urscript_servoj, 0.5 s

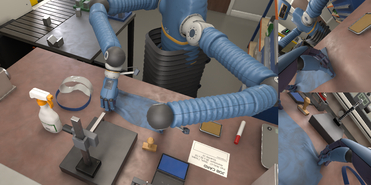R joints 109 -15 -90 73 -103 63 -138, 634 483 15, -3 -3 -100, 63 78 -4, 0, tips 15 32 144, 23 45 142, 6 45 142, -11 42 138. L joints 28 97 -16 100 135 -109 -110, 466 656 19, -4 -6 -100, 58 81 -7, 31, tips 15 -19 144, 23 -65 142, 6 -65 142, -11 -65 137. Torso joints 220. Camera 782 1090 769, -28 -63 -73, -93 37 4
servoj([1.8939, -0.2550, -1.5711, 1.2782, -1.8035, 1.0988, -2.4077]) # right
rq_move(255) # right
set_thumb([0.015, 0.032, 0.144]) # right
set_index([0.023, 0.045, 0.142]) # right
set_middle([0.006, 0.045, 0.142]) # right
set_ring([-0.011, 0.042, 0.138]) # right
servoj([0.4918, 1.6855, -0.2746, 1.7444, 2.3492, -1.9055, -1.9255]) # left
rq_move(188) # left
set_thumb([0.015, -0.019, 0.144]) # left
set_index([0.023, -0.065, 0.142]) # left
set_middle([0.006, -0.065, 0.142]) # left
set_ring([-0.011, -0.065, 0.137]) # left
set_torso([0.220])

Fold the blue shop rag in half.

servoj([1.8919, -0.2556, -1.5736, 1.2778, -1.8057, 1.0969, -2.4067]) # right
set_thumb([0.016, 0.050, 0.142]) # right
set_index([0.020, 0.038, 0.138]) # right
set_middle([0.006, 0.039, 0.139]) # right
servoj([0.5159, 1.7306, -0.3183, 1.8063, 2.2685, -1.8556, -2.0118]) # left
rq_move(180) # left
set_thumb([0.015, -0.012, 0.143]) # left
set_index([0.023, -0.064, 0.142]) # left
set_middle([0.006, -0.065, 0.141]) # left
